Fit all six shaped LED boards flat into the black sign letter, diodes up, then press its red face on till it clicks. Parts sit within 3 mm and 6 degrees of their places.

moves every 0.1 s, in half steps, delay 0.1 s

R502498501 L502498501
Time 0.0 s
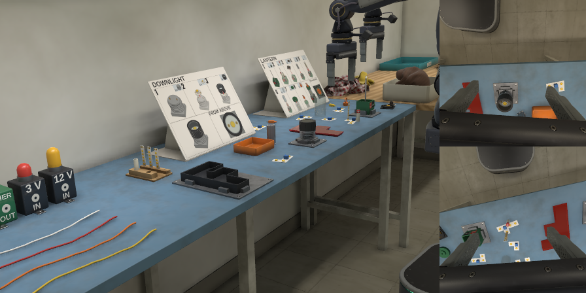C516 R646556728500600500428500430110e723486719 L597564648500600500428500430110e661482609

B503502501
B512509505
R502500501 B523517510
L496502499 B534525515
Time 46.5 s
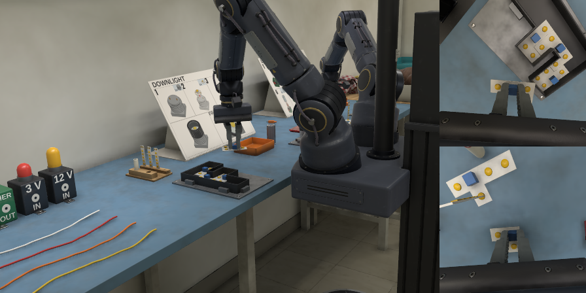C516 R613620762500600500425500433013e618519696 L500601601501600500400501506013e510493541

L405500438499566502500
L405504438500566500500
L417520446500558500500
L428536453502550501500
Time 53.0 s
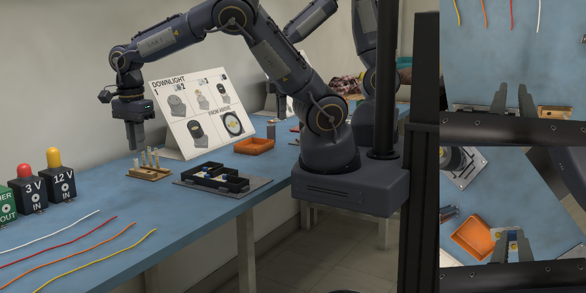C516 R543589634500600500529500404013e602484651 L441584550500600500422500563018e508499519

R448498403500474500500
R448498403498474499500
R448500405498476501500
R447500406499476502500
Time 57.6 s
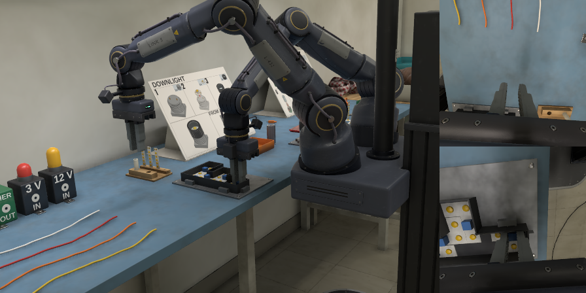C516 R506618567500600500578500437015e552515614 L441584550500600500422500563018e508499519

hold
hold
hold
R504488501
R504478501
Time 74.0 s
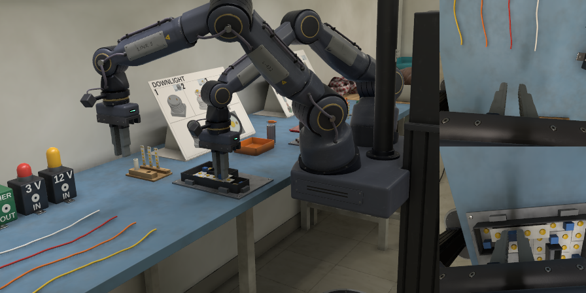C516 R494613569500600500422500562013e556515597 L434584540500600500422500563018e505502517

R502510501
R504510501
R504510501
R502510501
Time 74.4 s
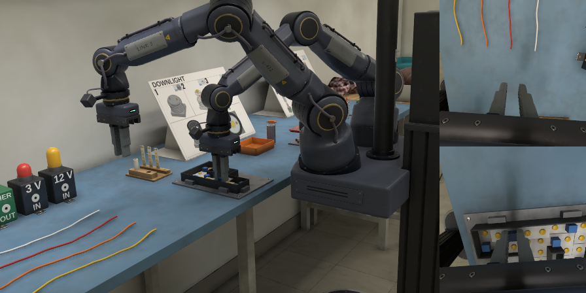C516 R494615569500600500422500562013e555516597 L434584540500600500422500563018e505502517

R502510501
R502508501
R502504501
R502502501
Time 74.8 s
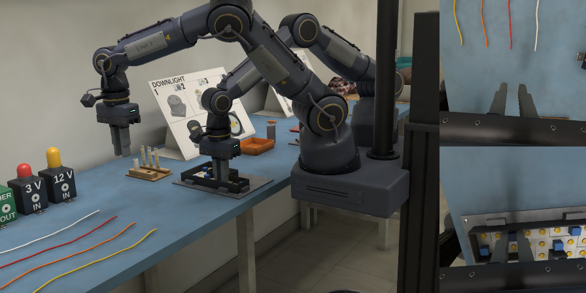C516 R494617569500600500422500562013e555517597 L434584540500600500422500563018e505502517

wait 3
R504500501500500500510
R504500501500500500505
hold
hold
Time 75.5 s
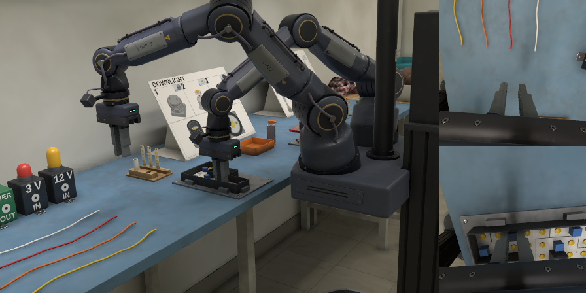C516 R494618569500600500422500562013e555517597 L434584540500600500422500563018e505502517

hold
hold
R502482499
R502456499
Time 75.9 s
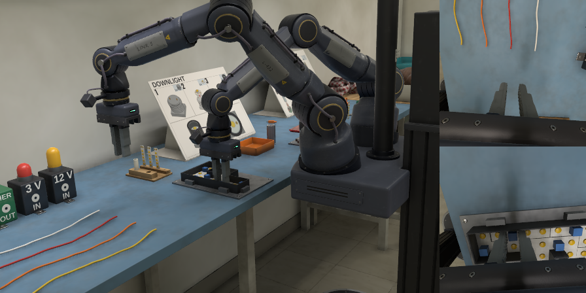C516 R494617569501600500422500562018e555517597 L434584540500600500422500563018e505502517

R502424501
R502402501
R511398513500492500500e527454528
R529412539500478500500e535444547
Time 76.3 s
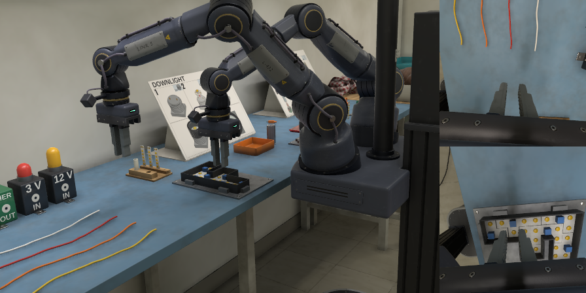C516 R495598569500600500420500561018e560508600 L434584540500600500422500563018e505502517

R546438565500462500540
R558468583500450500540
R562490590500446500540
R564498590501446498540
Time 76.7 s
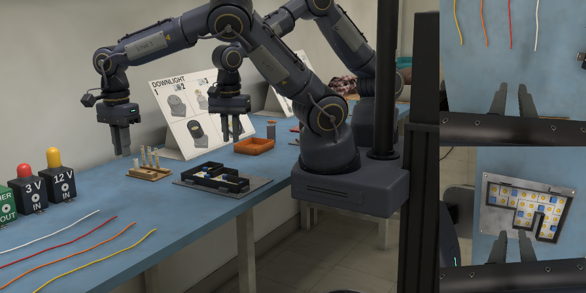C516 R506590586499600500405499531018e570495615 L434584540500600500422500563018e505503517

R564500590501444498540
R566500593500444500540
R566498591500444500540
R564498590501446498540
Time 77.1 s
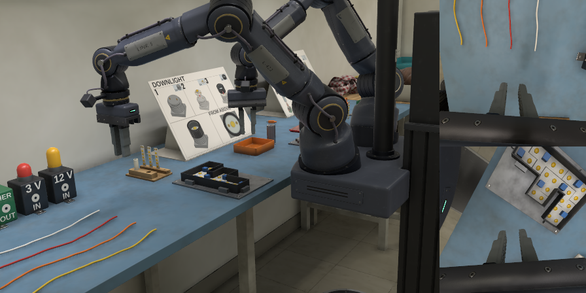C516 R519590606500600500401499489035e580488631 L434584540500600500422500563018e505503517

R564498590501444498529
R564498592501444498500
R566498593500444500500
R564500590500444500500
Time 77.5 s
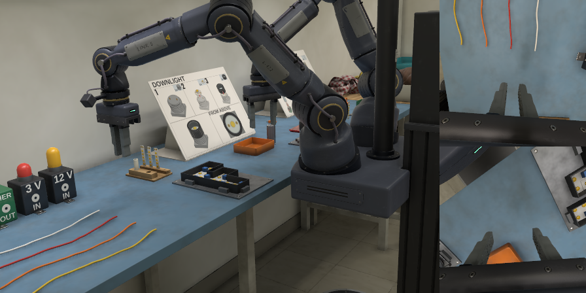C516 R532590626500600500413500450064e593485645 L434584540500600500422500563018e505503517

R566500593500444500500
R564498590502444499500
R566498593502444499500
R566498593500444500500
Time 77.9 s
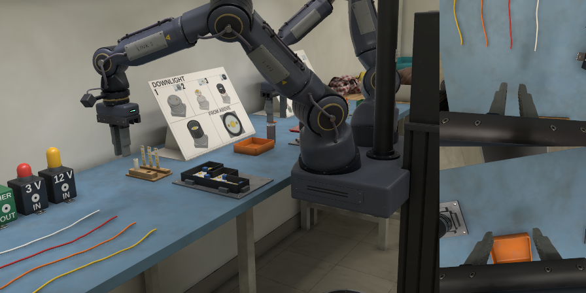C516 R545590646500600500442500419064e608484654 L434584540500600500422500563018e505503517

R564500590500444500500
R564500592501442498500
R566500593501442498500
R564498592502444501500
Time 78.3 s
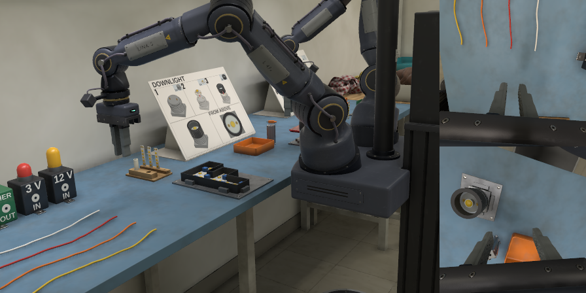C516 R559590666500600499480499402064e620484657 L434584540500600500422500563018e505503517

R564498590502444501500
R564498592500444500500
R564500592500444500500
R564500592502442501500
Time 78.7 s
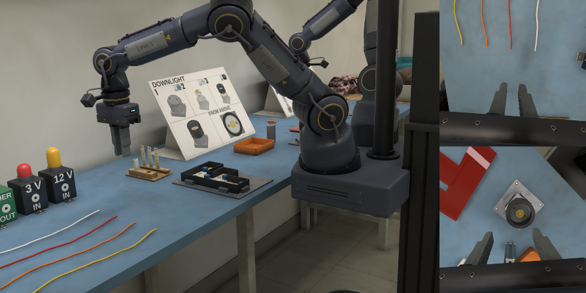C516 R572590686500600499521499402064e628485658 L434584540500600500422500563018e505503517

R566500591502442499500
R566498591502442499500
R562502590500444500500
R564508592500444500500
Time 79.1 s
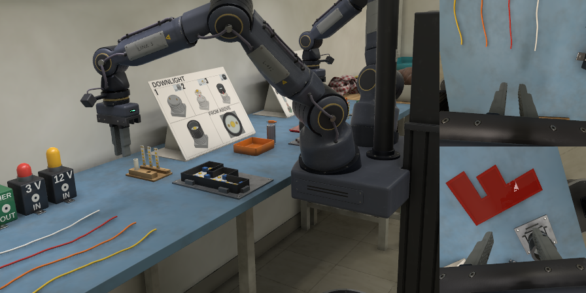C516 R585590706500600500559500420064e630486661 L434584540500600500422500563018e505503517

R556526582500450500500
R544550560502462501500
R527558537502476501500
R514552516502488499500
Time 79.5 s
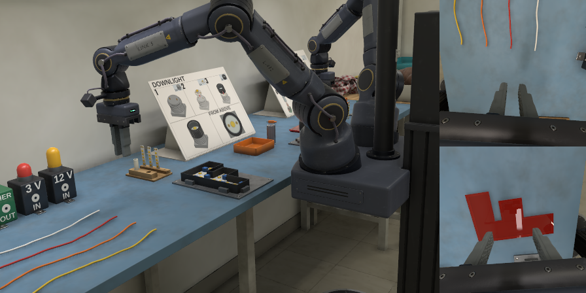C516 R594599720500600499580500440064e628492670 L434584540500600500422500563018e505503517

R503532503
R501516498
hold
hold
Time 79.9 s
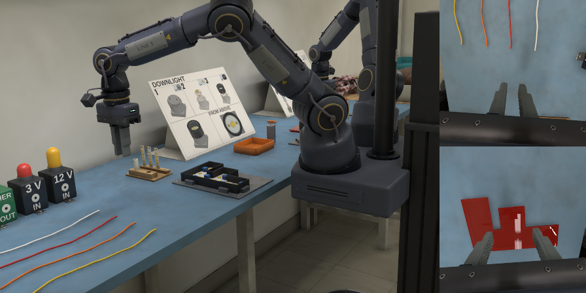C516 R595604721500600500581500441064e627493672 L434584540500600500422500563018e505503517

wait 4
R501500498
hold
hold
hold
R501522498
R501548498
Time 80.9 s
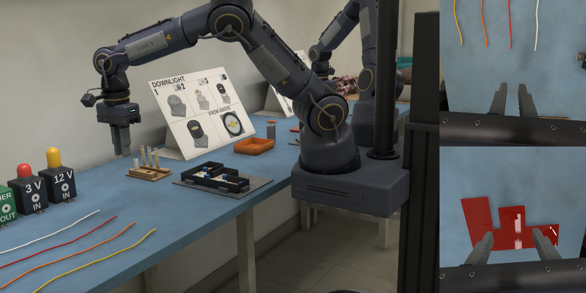C516 R594604721500600501581500441064e626494673 L434584540500600500422500563018e505503517

R502560499
R502556501
R502544501
R502532499
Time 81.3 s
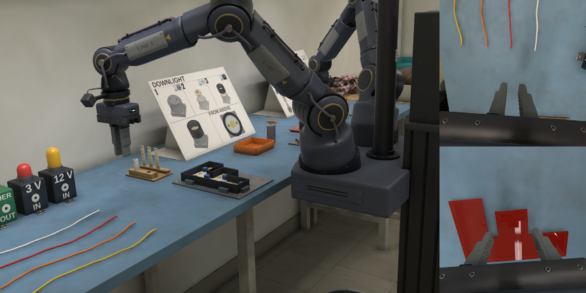C516 R594617721500600500581500441064e623499680 L434584540500600500422500563018e505503517

R502516499499500502500
hold
hold
R500498500500500500483
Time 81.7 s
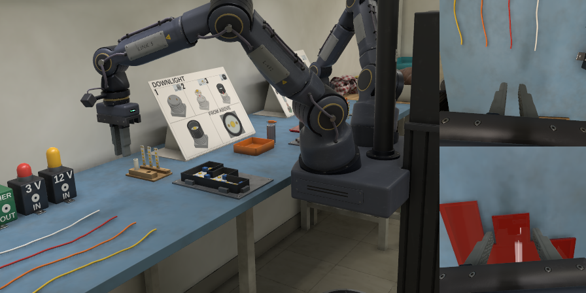C516 R594620721500600500581500441064e623500681 L434584540500600500422500563018e505503517

hold
hold
hold
hold
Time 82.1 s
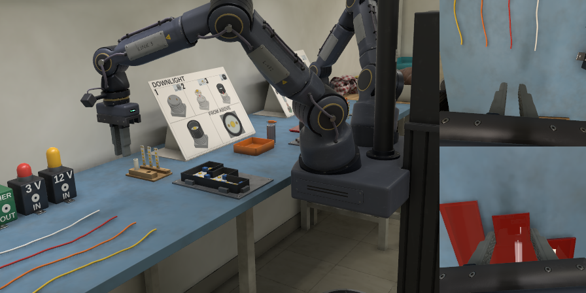C516 R594620721500600500581500441057e623500681 L434584540500600500422500563018e505503517

hold
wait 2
R502474499
R502444499
R501414498
